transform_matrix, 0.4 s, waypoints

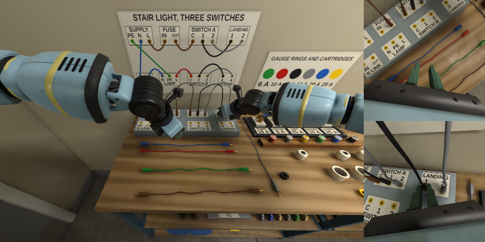R 702 -202 64, 63 24 -74, 35 -94 -1, 12. L 502 24 132, 34 -25 -91, -76 -64 -11, 23. Base. Head 0 42. Camera 195 0 465, 74 0 -67, 0 -100 0
right matrix: 0.695 0.347 0.630 0.702 0.247 -0.938 0.243 -0.202 0.675 -0.013 -0.738 0.064; gripper: 0.012
left matrix: 0.554 -0.760 0.341 0.502 -0.724 -0.642 -0.253 0.024 0.411 -0.106 -0.905 0.132; gripper: 0.023
base: 0.000 0.000 0.000
head: 0.001 0.732

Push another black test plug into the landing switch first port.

right matrix: 0.701 0.346 0.623 0.702 0.249 -0.938 0.241 -0.202 0.668 -0.014 -0.744 0.065; gripper: 0.000
head: 0.000 0.732
